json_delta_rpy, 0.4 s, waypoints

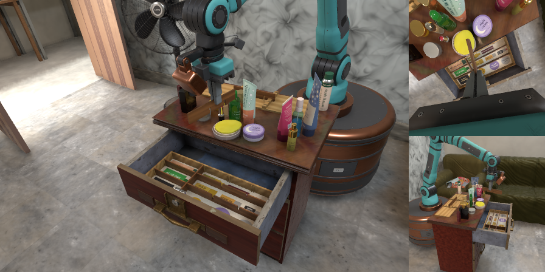R 795 50 795, -7 -1 -100, -4 100 -1, 3. Camera 1217 555 1152, -47 -65 -59, -77 63 -8

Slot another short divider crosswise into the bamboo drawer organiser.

{"arm": {"position": {"x": 51.7, "y": 30.7, "z": -178.0}, "rotation": {"roll": 0.4, "pitch": -0.4, "yaw": 14.4}, "grip": 0.00}}
